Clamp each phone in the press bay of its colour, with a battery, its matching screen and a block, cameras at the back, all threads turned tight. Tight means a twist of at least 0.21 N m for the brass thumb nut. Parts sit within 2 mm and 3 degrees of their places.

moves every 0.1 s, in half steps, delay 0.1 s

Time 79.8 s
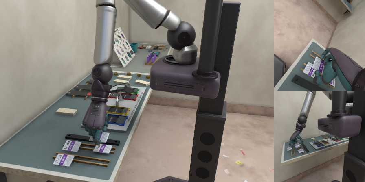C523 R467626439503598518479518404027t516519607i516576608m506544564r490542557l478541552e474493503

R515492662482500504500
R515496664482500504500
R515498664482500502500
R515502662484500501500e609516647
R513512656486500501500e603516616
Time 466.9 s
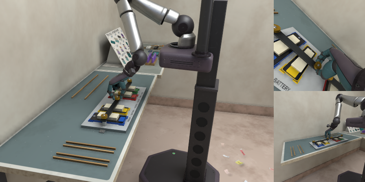C523 R474630530500600500400500506019t509529624i524562625m507563625r490543556l478542551e481508580

hold
Rt515532488i497484494m499486494
Rt509515496i498493497m499494497
Rt499500500i500501500m500501500
Rt500498500i500503500m500503500
Rt501496500i500504500m500504500
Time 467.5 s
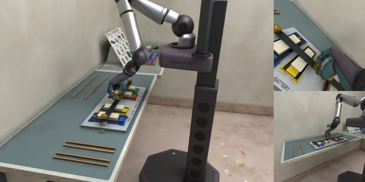C523 R474630530500600500400500506022t509527624i524564625m507564625r490543556l478542551e481508580

Rt503489500i500512500m500512500r500498502l500499501
Rt505490500i500510500m500509500r500498506l501498505
Rt504495500r500500505l500499504
Rt503500500r500500503l501498504
R502484502r500500502l501498503
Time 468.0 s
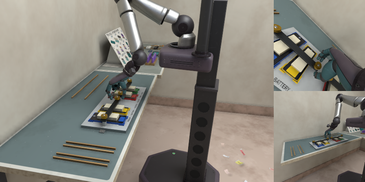C523 R474630530500600500400500506043t514517624i524575625m507575625r490541561l478540555e481508580

R502466502t501501500r500500502l501499504
R502454502i499500500r500500502
R504454501r500500502
R504466501r500500502
hold
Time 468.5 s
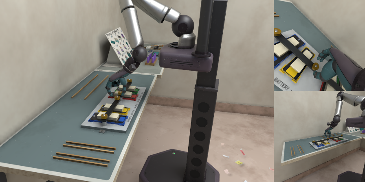C523 R474624530500600500400500506042t515518624i523575625m507575625r490541564l479539559e485501581

Rr500499501
Rr500499501
hold
R502498500
hold
R497498486500498500500
R493498465500494500500
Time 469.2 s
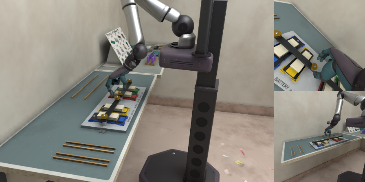C523 R474622530500600500400500506042t515518624i523575625m507575625r490540566l479539559e486499581

R486498431500482500500e489510466
R480498400500466500500e487512454
R474498373500450500500e485514446
R471498357500438502500
R469498349498432502500
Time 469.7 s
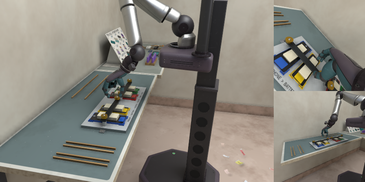C523 R471622514500600500401500488042t515518624i523575625m507575625r490540566l479539559e484501571

R469498347498430502500
R471498359498440500500e493514436
R475500377498454500500e494518438
R481502408498472500500e496518450
R487502437e496516462
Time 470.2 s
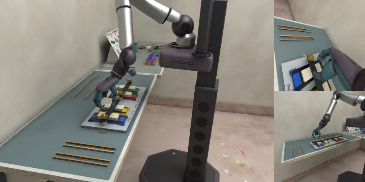C523 R465622486500600500414500450042t515518624i523575625m507575625r490540566l479539559e482504559

R493502467e497512476
R499500484e498508488
Re499504494
R502500500500500500500
hold
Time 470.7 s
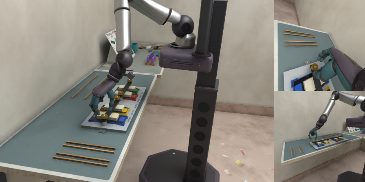C523 R463623480500600500416500446042t515518624i523575625m507575625r490540566l479539559e482505556

hold
hold
R502514502
R503530504
R503536504
R503532504
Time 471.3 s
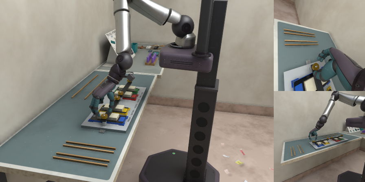C523 R463626480500600500416500446042t515518624i523575625m507575625r490540566l479539559e481508555

R502522502
hold
R502506502
hold
hold
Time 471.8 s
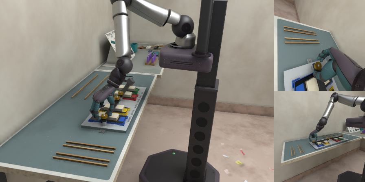C523 R463630480500600500416500446042t515518624i523575625m507575625r490540566l479539559e480511555

hold
Rt500504500i500496500m500496500
hold
Rt500504500i500496500m500496500
Rt500504500i500497500m500496500
Ri500496500m500496500
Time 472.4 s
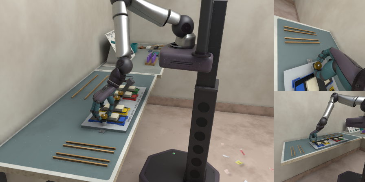C523 R463630480500600500416500446032t515523624i523570625m507570625r490540566l479539559e480511555

Rt500503500m500496500
Rt500503500i500497500m500496500
Rt500504500i500497500m500496500
Rt500499500i500497500m500496500
R502498500i500497500m500501500
Ri500496500
hold
Rt501507499i500499499m499497499
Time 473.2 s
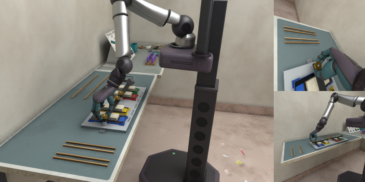C523 R463630480500600500416500446026t515524624i524563625m507566625r490540566l479539559e480511555

Rt501518496i499494498m499491497r500500498l500500498
R502498502500502500500r500500497l501500497
R502498502500512500500t501518495i499491498m500491497r500500497
R502498502500524500500t502521493i499490496m500490496r500500497l501501497e498510488
R502498502500534500500t502523492i498489496m500489495r500500497
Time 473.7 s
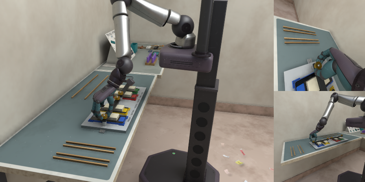C523 R463630480500600500413500450021t515527624i524562625m506564625r490540562l479539556e480511554

R500498502500540500500t502525492i498488496m499487495r500500497l500500498
R500498502500542500500r500500497l500500498
R500498502500542500500t505528490i498487496m499485494l500500498
R501498504500542500500t507532488i497486495m499483493r500501498l500501498
R501498504500542502500t509533487m499482492r500501498
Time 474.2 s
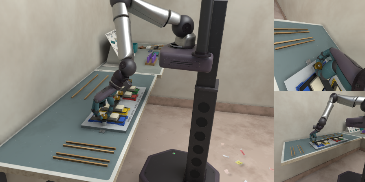C523 R463630479500600499403500475020t511528624i524560624m507564625r490540558l479540553e480513549

R501498506500544502500l500501499
R501498506502542502500t511533486m499481491r500501499l500501499
R500498508502536500500
R500498508502528500500
R500498508500522500500t513532487m496479491r499501499
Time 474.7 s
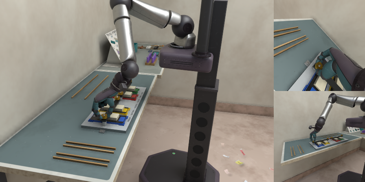C523 R463630479500600500400500499019t509529623i523559624m509565625r490541557l478541551e480515544

R502498508500518500500
R502498502500498500500t514533486m497479490r500501499
hold
hold
hold
